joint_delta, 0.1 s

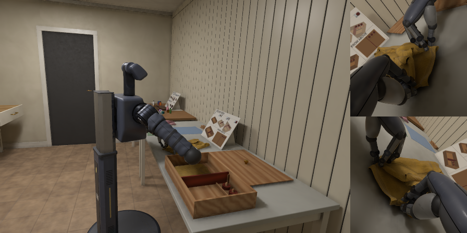R joints 37 47 -73 130 20 -51 42, 397 -33 18, 14 20 -97, 70 68 24, 0, tips 16 38 126, 22 52 126, 4 50 126, -13 48 122, -28 49 109. L joints 56 61 -97 135 8 -39 62, 380 92 18, 15 -21 -97, -71 65 -25, 0, tips 15 -37 125, 22 -51 126, 3 -51 126, -13 -47 122, -28 -48 110. Torso joints 662. Base. Camera -450 -1250 605, 55 81 -21, 83 -56 4

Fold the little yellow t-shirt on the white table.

R498499499496500502500500t505542477i497478489m501486493r500499500l501500500 L497498500495497501501501t505461479i497523488m502512494r500499500l500500500 B500500500
